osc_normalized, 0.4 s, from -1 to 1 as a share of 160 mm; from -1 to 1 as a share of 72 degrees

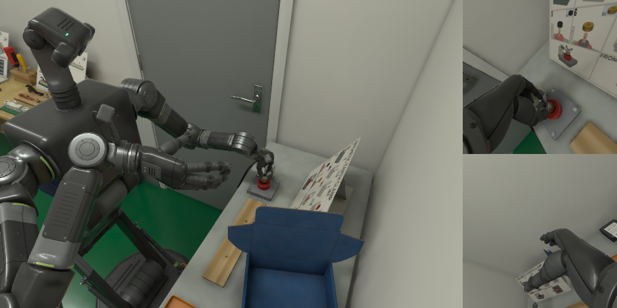R 424 -17 565, 40 90 -13, 90 -42 -14, 96, tips 15 -12 123, 21 106 124, 4 106 125, -13 107 122, -28 104 102. L 406 430 102, 7 -3 -100, -34 -94 0, 13, tips 14 -27 124, 15 -66 125, 6 -43 74, -10 -41 66, -22 -39 60. Base. Camera 678 -413 962, -34 67 -66, 89 45 0

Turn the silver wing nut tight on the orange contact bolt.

[-0.004, 0.002, 0.001, 0.000, 0.000, 0.000, -1.00, 0.000, 0.000, 0.000, 0.000, 0.000, 0.000, 0.000, 0.000, 0.000, 0.000, 0.000, 0.000, 0.000, 0.000, 0.000, -0.001, 0.002, -0.009, 0.020, 0.024, -0.579, 0.74, 0.000, 0.000, 0.000, 0.000, 0.000, 0.000, 0.000, 0.000, 0.000, 0.000, 0.000, 0.000, 0.000, 0.000, 0.000, 0.000, 0.000, 0.000]
